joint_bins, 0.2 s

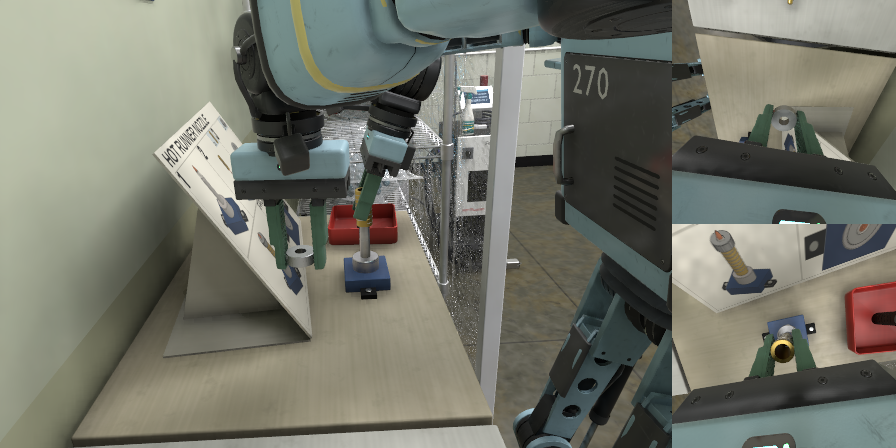R joints 92 25 -96 117 62 -86 94, 405 -61 124, 35 0 -94, -1 -100 0, 24. L joints 105 30 -105 91 97 -79 142, 484 149 152, 0 0 -100, 99 -13 0, 30. Torso joints 519. Base. Camera 440 609 375, 1 -93 -38, -100 2 -6

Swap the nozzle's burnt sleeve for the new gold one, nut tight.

126 128 126 127 125 129 128 0 128 128 128 128 128 128 128 0 128 128 128 128
